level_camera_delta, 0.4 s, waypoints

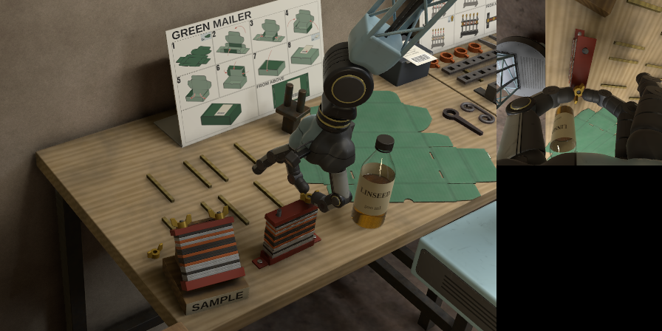R 187 906 1131, -10 99 8, -68 -13 72, 12, tips 0 -20 158, 30 106 170, 0 15 160, -30 106 171. Base. Camera 1030, 5 60 80, 100 -8 0

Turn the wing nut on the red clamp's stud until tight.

R507494493495507495524t500487501i500514490m500514501r500515489 B500500500
